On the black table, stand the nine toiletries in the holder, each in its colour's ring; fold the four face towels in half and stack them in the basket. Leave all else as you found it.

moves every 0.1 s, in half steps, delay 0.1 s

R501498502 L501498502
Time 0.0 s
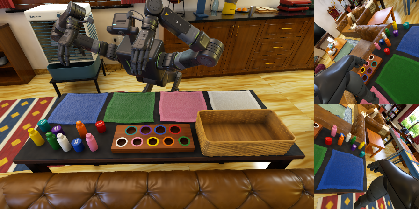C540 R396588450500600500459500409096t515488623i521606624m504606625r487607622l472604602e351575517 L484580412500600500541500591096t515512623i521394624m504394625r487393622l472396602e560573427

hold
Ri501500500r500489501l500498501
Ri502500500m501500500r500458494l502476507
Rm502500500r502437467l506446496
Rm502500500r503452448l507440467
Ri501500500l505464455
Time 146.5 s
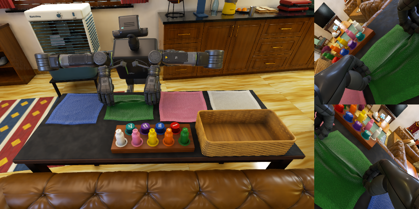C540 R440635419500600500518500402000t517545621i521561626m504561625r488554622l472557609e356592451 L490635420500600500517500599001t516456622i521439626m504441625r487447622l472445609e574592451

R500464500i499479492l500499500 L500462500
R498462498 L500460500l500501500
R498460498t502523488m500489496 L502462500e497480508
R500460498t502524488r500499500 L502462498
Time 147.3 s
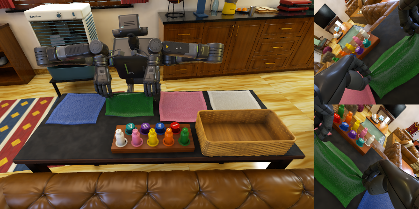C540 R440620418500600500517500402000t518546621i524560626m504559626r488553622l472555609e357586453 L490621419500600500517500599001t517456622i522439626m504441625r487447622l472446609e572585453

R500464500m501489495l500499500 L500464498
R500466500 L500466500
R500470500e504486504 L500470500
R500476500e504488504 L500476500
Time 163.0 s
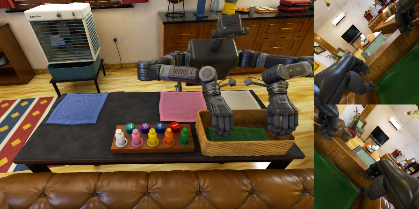C540 R561620353500593463521464409025t515527624i521567625m504567625r487567622l472569609e488596433 L610620353500593464520536591024t515473625i521434625m504433625r487433622l473431609e684595433

R499462508514500501500 L499460508514500499500
R499462512518500500500 L501462512518500500500
R499462512518500500500 L501462512518500500500
R501464512516500500500 L501466512516500500500
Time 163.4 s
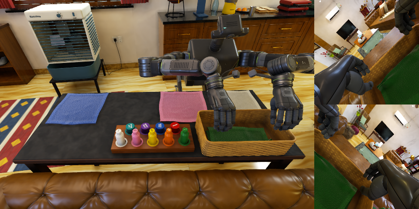C540 R561613355500596473521474406025t515527624i521567625m504567625r487567622l472569609e490592433 L610613355501596474520526595024t515473625i521434625m504433625r487433622l473431609e681590433

R501470512514500501500 L501470512514500499500e486480501
R501474512510500501500e512482501 L499474512510500501500e488480501
R501478510 L499478510506500501500
R501482508502500500500 L499482508
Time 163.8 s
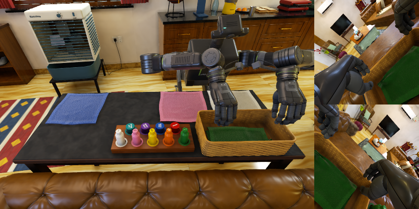C540 R561608357500598482521482404025t515527624i521567625m504567625r487567622l472569609e493587433 L610608358500598482520517596024t515473625i521434625m504433625r487433622l473431609e679586433

R499490506 L501488506
R500494504
hold
hold
L499508506t500498500i500501500m500502500r500502500l500502500
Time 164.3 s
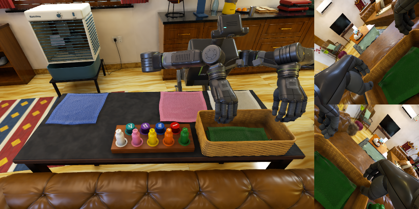C540 R561606358500598482521483404025t515527624i521567625m504567625r487567622l472569609e493586433 L610606358500598483520517596024t515473625i521434625m504433625r487433622l473431609e678585433

L501520510502500500500t500494499r500503500l500503500
L501530512t500498500m500502500r500502500l500502500
L501532510502500500500t500495499i500502500r500503500l500504500
L499538512502500500500t501486495i500507498m500504498r500503500
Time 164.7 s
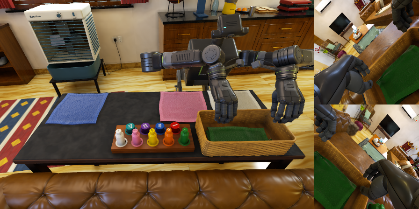C540 R561606358500598482521483404025t515527624i521567625m504567625r487567622l472569609e493586433 L610610360500599484520516597019t515469624i521435625m504435625r487435621l473433609e680586433

L501546512504500500500t500497500i500503500m500505500r500504500l500504500
L501552512i500502501
L501552510504500500500t499504503i500501502m500503501r500504500l500503500
L499552512t500500501i500504500m500503500e506520497
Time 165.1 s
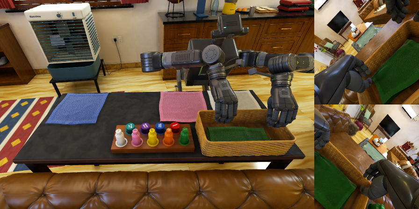C540 R561606358500598482521483404025t515527624i521567625m504567625r487567622l472569609e493586433 L610619361500599486520514597010t515464623i521439625m504440625r487439622l473438609e682591433

L499550512504500500500t501493498i500504498m500503499
L501540506t500499500i500502500m500501500
L500530502t501493498i500504499m500502499
L500524500t501487496i500507498m500503499
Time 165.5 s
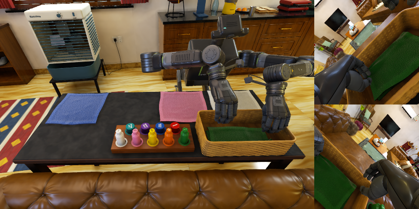C540 R561606358500598482521483404025t515527624i521567625m504567625r487567622l472569609e493586433 L610629363500599488520512597004t515462623i521443625m504443625r487442622l473440609e684595433

L500524500t500502501i500499500m500499500
L500520496496500500500t499507502m500498501
L499512494492500499500
L499508492490500499500
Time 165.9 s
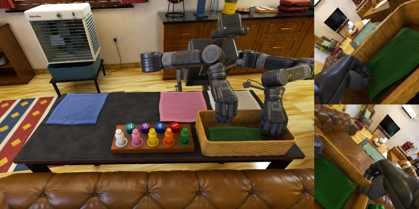C540 R561606358500598482521483404025t515527624i521567625m504567625r487567622l472569609e493586433 L610634362500599487520512597002t515461624i521444625m504443625r487442622l473440609e684597432

L501506490490500501500
L501504490490500501500
L501500490488500499500
L499498488488500499500
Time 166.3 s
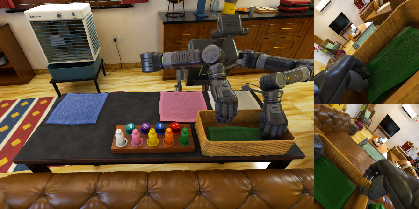C540 R561606358500598482521483404025t515527624i521567625m504567625r487567622l472569609e493586433 L610636360500598481520519596006t515464624i521443625m504442625r487442622l473440609e685599432

L499498488488500501500
L501500488488500501500
L501500490488500501500e500504500
L501500488490500499500
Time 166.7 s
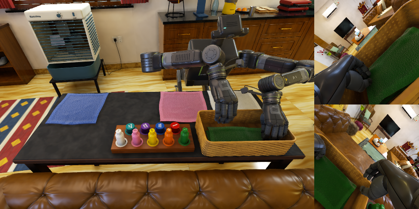C540 R561606358500598482521483404025t515527624i521567625m504567625r487567622l472569609e493586433 L610636357500596473520527594006t515464624i521443625m504442625r487442622l473440609e685600432

L499498488488500499500
R500498502 L499502488488500499500
L501500490490500501500
L501492494494500501500
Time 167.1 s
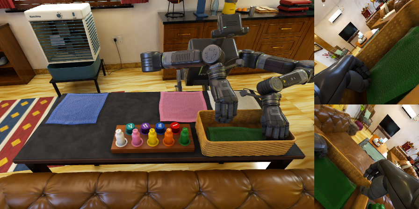C540 R561606358500598482521483404025t515527624i521567625m504567625r487567622l472569609e493586434 L610636354501594465520534592006t515464624i521443625m504442625r487442622l473440609e685601432

L500484498
L500480500498500500500
L500476500
L500466502502500500500
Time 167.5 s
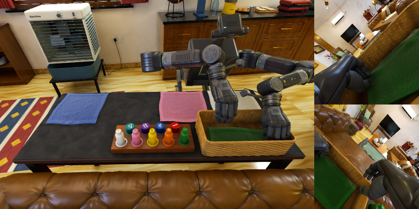C540 R561606358500598482521483404025t515527624i521567625m504567625r487567622l472569609e493586434 L610635353500593463520536591006t515464624i521443625m504442625r487442622l473440609e685601432

L500452502504500500500
L500444504504500500500e490470501
L500444504504500498500e488468501
L500444504504500498500e488470501
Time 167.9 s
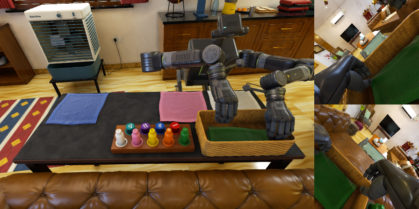C540 R561606358500598482521483404025t515527624i521567625m504567625r487567622l472569609e493586434 L610627353500594465520535592006t515464624i521443625m504442625r487442622l473440609e684597432

L500446504506500501500t500502500i500498500m500498500r500498500l500498500e488474501
L501454508508500501500
L501462512510500501500t500503500i500497500m500497500r500497500l500498500
L501468514510500499500t500503500i500497500m500497500r500497500l500497500
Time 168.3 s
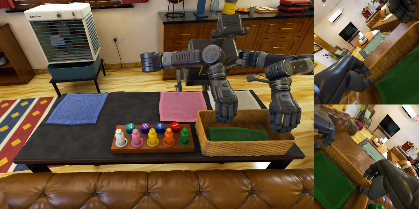C540 R561606358500598482521483404025t515527624i521567625m504567625r487567622l472569609e493586433 L610617354500595469520531593009t515465624i521441625m504441625r487441621l473438609e682591433

L499470512512500499500r500497500
L499470512512500499500t500504500i500496500m500497500r500496500l500497500
L501468514510500501500
L501468514510500501500t500504500i500496500m500496500r500496500l500496500
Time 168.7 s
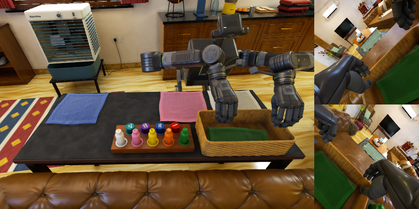C540 R561606358500598482521483404025t515527624i521567625m504567625r487567622l472569609e493586433 L610611356501597476520523595016t515469624i521438625m504438625r487437621l473435609e680588433

L501470512510500501500
L499480508
hold
hold
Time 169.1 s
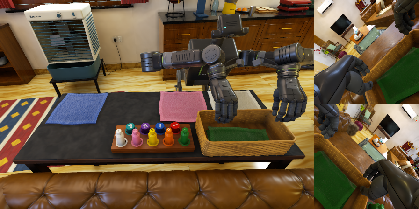C540 R561606358500598482521483404025t515527624i521567625m504567625r487567622l472569609e493586433 L610606358500598482520517596023t514472624i521434625m504434625r487433622l473431609e679585433

hold
B497502500
B487509499
L501496506500500500500 B478517499
L507492511500500500500 B475519499
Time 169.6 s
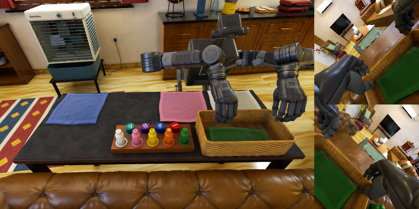C540 R562607359500599483521483404025t515527624i521567625m504567625r487567622l472569609e495586435 L611607359500598483520517596024t514472624i521434625m504434625r487433622l473431609e680585435

B482513499
hold
R491512489502500498500
hold
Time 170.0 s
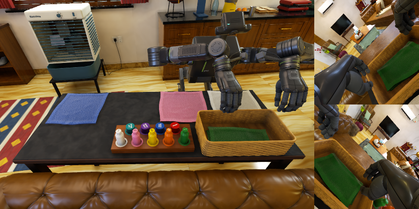C540 R569605369499598482521482404025t515527624i521567625m504567625r487567622l472569609e500586444 L617605369500598482520518596024t514472624i521434625m504434625r487433622l473431609e685585443

R500494504
hold
hold
hold
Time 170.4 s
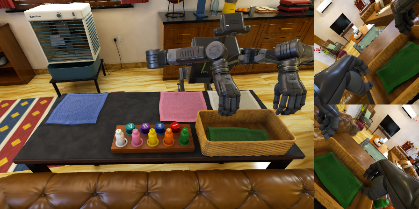C540 R567606367500598482521483404025t515527624i521567625m504567625r487567622l472569609e499586443 L616606368500598483521517596024t514472624i521434625m504434625r487433622l473431609e685585442

hold
hold
hold
hold
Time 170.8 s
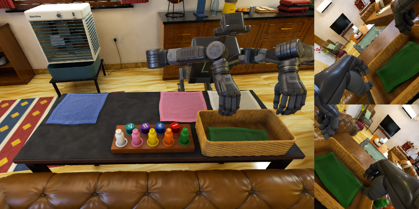C540 R567606367500598483521483404025t515527624i521567625m504567625r487567622l472569609e499586443 L616606367500599483520517596024t514472624i521434625m504434625r487433622l473431609e685585442

R503498510t500499500m500501500r500501500l500501500 L503498510t501501500i500499500m500499500r500499500l500499500
R506500521t500498500i500502500m500502500r500502500l500502500 L506500521t501503500i500497500m500498500r500498500l500498500
R509498533502500500500 L511498533502500500500m500498500
R512496545t500498500i500503500m500503500r500502500l500503500 L516496544t500503500i500497500m500497500r500497500l500497500
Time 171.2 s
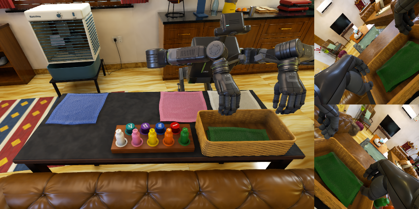C540 R568606369500598482521483404026t515526624i521567625m504567625r487568622l472570609e499586443 L617606369500599483520517596026t515473624i521433625m504433625r487432622l473430609e686585443

R517496556504502500500m500502500r500502500l500502500 L519496556506498501500r500498500
R520496566508502501500t500497500i500502500m500502500r500503500l500502500 L522498566508498501500t500502500i500498500m500498500r500498500l500497500
R525496577512502499500r500502500 L525496579512498499500e538496528
R526498585514502499500t500497500i500502500m500502500r500502500l500502500 L528496585514498499500t500502500i500498500m500498500r500498500l500498500e539492532
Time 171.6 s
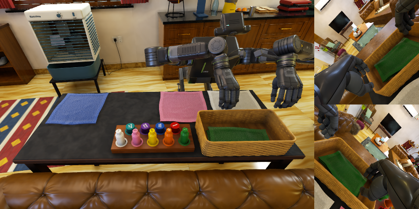C540 R571606379500599485520486403031t515524624i521570625m504570625r487571622l472573609e498584445 L620606379500599486520514597032t515476624i521430625m504430625r487429622l473427609e692585446

R528498589514502499500 L530498587514496499500t500502500
R528500591514502499500t500498500i500502500m500503500r500502500l500503500 L530500589514496499500t500503500i500498500m500497500r500497500l500498500
R526510589514502499500m500502500 L528510589514498499500m500498500r500498500
R522522584512502501500t500498500i500502500m500502500r500502500e504490502 L522522586512498501500t500502500i500498500m500498500r500498500l500498500
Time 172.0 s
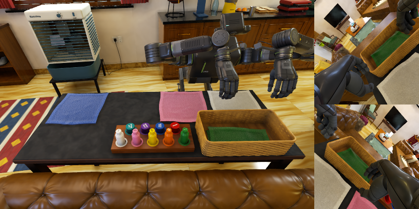C540 R576606397500600494519494402036t515521624i521572625m504573625r487573622l472575609e498581446 L626606397500600495517505598036t515479624i521427625m504427625r487427622l473425609e700584453

R517540578e496500502 L517540578
R509558571e494506501 L511556571
R505572559 L504572561
R502578546 L499578550
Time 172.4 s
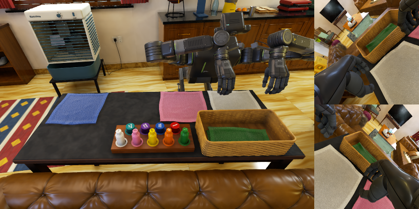C540 R580614413500600499518499402040t515519624i521574625m504574625r487575622l472576609e498580447 L630614413500600499516501599040t515480624i521426625m504426625r487425622l473423609e707587459

R499578534 L499578534e516528505
R498570522 L500570522
R499560512 L499560512
R500548504 L499548506
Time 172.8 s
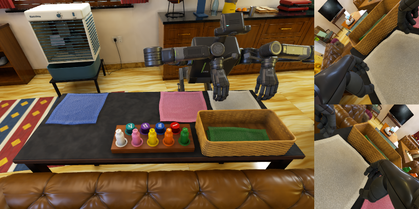C540 R580630420500600500518500402040t514519624i521574625m504575625r487575622l472576609e496586445 L630629420500600500516500599040t515480624i521425625m504426625r487425622l473423609e711593460

R500538502 L500538502
R500526502 L500526500
R500514502 L498512500
L500504502
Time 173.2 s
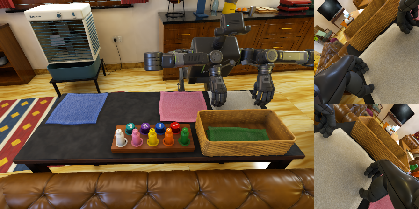C540 R580638420500600500518500402040t514519624i521574625m504575625r487575622l472576609e496590444 L630638420500600500516500599040t515480624i521425625m504426625r487425622l473423609e712597460

hold
L500498502
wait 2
R498502502 L498502502
R498504502 L498504502
R500506502 L500506502
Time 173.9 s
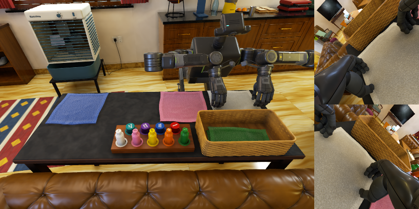C540 R580639420500600500518500402040t514519624i521574625m504575625r487575622l472576609e496591443 L630639420500600500516500599040t515480624i521425625m504426625r487425622l473423609e712597460

R500504502 L500504502
R500506502 L500504502
R500506502 L500506502
Rt501500501i500500501
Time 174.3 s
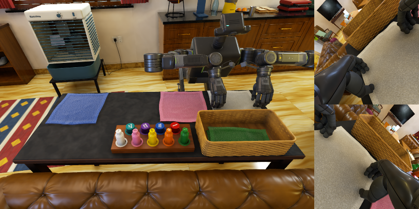C540 R580640420500600499518500402040t514519624i521574625m504575625r487575622l472576609e496591443 L630640420500600500516500599040t515480624i521425625m504426625r487425622l473423609e712598460

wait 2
Li500500501
hold
Rm500500501
Rt502500500i500501500
hold
Rt501503500i500498500m500498500r500497500l500498500 Lt500498501i500502500m500502501r500503500l500502500
R500504502t501508499i500495499r500493500l500493500 Lt501491499i500506499m500502500r500507500l500507500
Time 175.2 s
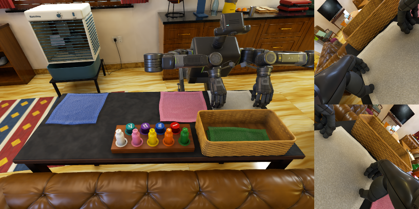C540 R580640420500600499518500402040t514519625i521574626m504574625r487575622l472576609e496591443 L630640420500600499516501599040t515481624i521426626m504426625r487425622l473423609e712598460

Rt502515497i500492498m500496499 Lt502481496i500511498m500505499
Rt502521496i500489498m500494499 L500502502t502475494i500514497m500507498r500505500l500505500
Rt502521494i500490498m500493498r500498500 Lt502479494i500513497m500508498r500503500l500503500
Rt502522492i499487497m501490498r500497500l501498500 L500502504t501488496i499511498m500508499r500504500l500504500
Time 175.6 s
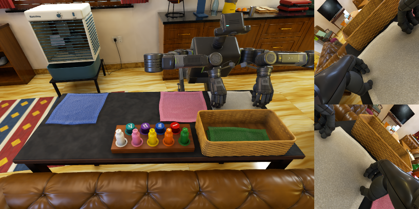C540 R580640420500600499518499402025t516530623i521568624m504573625r487568622l472570609e496591443 L630640420500600499516501599019t516465622i521434624m504429624r487432622l473430609e712598459

Rt501510497i499491498r500496500l501496500 Lt500500501i500504500m500505500r500505500l500505500
Rt500499502i500495500m500496500r500496500l500495500 L499502506t499505502i500502500l500505500
Rt499495503i500497500r500496500l500496500 Lt499506503m500502501r500504500l500504500
R498504504t499493503i500498500m500498501r500496500l500496500 L500504504t499506502i500501500r500503500l500503500
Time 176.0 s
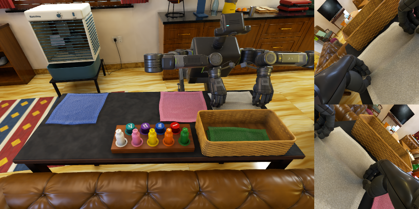C540 R580640420500600499518499402005t517544619i521562624m504565624r487564622l473566609e496591443 L630640420500600499516501599007t517459620i521439624m504435624r487437622l473436609e712598459

R498506504t499493503 Lt499506502i500500501
Rt499494502i500499500r500497500l500498500 L500506504i500499501r500502500l500502500
Rt500495501m500499500 Lt500504501m500501500l500501500
Rt500495501i500501500m499500500r500501500l500501500 Lt500505501i500497500r500499500l500498500
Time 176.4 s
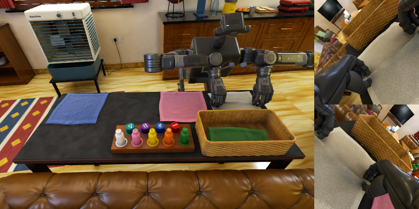C540 R580640420500600499518499402011t516537622i521562624m504564625r487560622l472562609e496591443 L630640420500600499516501599012t515464623i521440625m504435625r487440622l473439609e712598459

Rt499493502i500503501m500501501r500506500l500505500 Lt500507502i500495501m500499501r500494500l500494500
Rt499492502i500505501m500502501r500508500l500507500 L500504504t500507502i500494501r500492500l500492500
R498506504502500500500t500496502i500503501m500501501r500503500l500503500 Lt500504501i500497501m500501500r500496500l500497500
Rt500495501i500502501m500499500l500501500 Lt499504501i500497501m500502500
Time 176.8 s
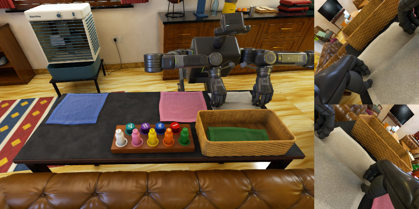C540 R580640420500600499518499402016t515533623i521563625m504565625r487564622l472566609e496591443 L630640420500600499516501599017t515468623i521438625m504434625r487436622l473434610e712598459

Rt500498501i500500501m500498500r500497500l500497500 Lt499501501i500500501m500503500r500503500l500503500
Rt500504499i500499500m500499500r500495500l500495500 Lt500497500i500501500m500501500r500505500l500505500
R498506504t501515496i500494498m500496499 Lt501484495i500507498m500505499r500505500l500505500
R498504504t503525491i500488496m500493498l500497500 Lt503472489i499514495m501509497r500504500l500504500
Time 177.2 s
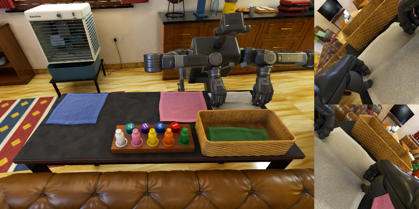C540 R580640420500600499518499402015t515534624i521563625m504565625r487561622l472563609e496592443 L630640420500600499516501599016t515467624i521438625m504434625r487438622l472437610e712598459

Rt503525489i500486495m500492497 L500504504t503473488i499515495
R497504506t503523488i499485494m500491497r500498500l500498500 Lt503478489i499515494m500509497r500502500l500502500
Ri499484494m500491497 Lt504478488i500516494m500506498r500502500l500502500
Rt503522488 L502504504t504477488i500517494m500506498r500502500
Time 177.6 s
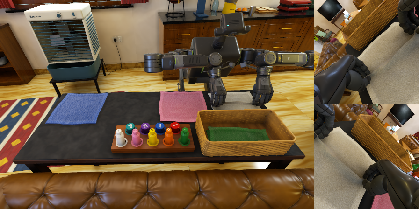C540 R580640420500600499518499402002t516544621i521561624m504563624r487559622l472561609e496592443 L630640420500600499516501599000t515456621i520440624m504441623r487442622l472440610e712598459

R498506504m501491497r500499500l500499500 Lr500502500l500502500
Rt503523488i499483494r500498500 Lt503477488i499518494r500502500
Lt503476487i498519493m500506498r500502500l500502500
R500506504m500490497l500499500 L500506504i498519493
Ri499482494 Lt503475487m500506498r500502500
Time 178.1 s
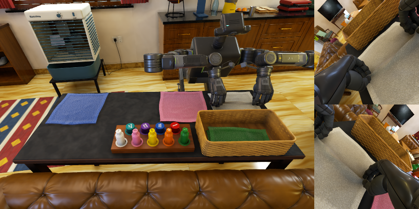C540 R580640420500600499518499402002t516545621i521561625m504562625r487557622l472559609e496592443 L630640420500600499516501599000t516456621i521441625m504443623r487444622l472443610e712598460

Rl501499500 Ll500501500
Rt503524487i498482493m500490496r500499500l501499500 Li500520492m501506498
Rm500490496r500498500l500498500 L502506502l500501500
Lt504474486
R498506504t504525487i500482493
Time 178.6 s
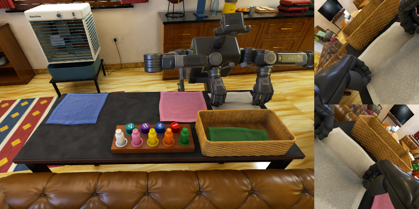C540 R580640420500600499518499402001t515544621i520560625m503561625r487556622l473558609e496592443 L630640420500600499516501599000t516456622i522441625m505444623r487446622l472444610e712598460

hold
Rm501490496
R498504504 L497504506r500501500
R500502504i498481493 L497500506
R500498504 L498496504l500501500
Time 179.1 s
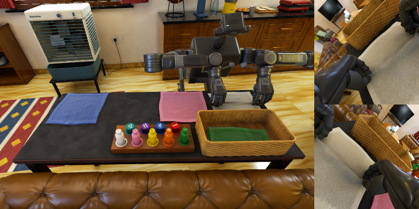C540 R580640420500600499518499402001t516545621i522560625m503561625r487555622l472557609e496592443 L630640420500600499516501599000t517456622i523441625m505444624r487447622l472444610e712598460

R500492504m501490496 L498492504
R498486504t504526486i499481492 L498486504
R498480502m501490496r500499500l500499500 L500478504
R498476502 L500474502m500506497
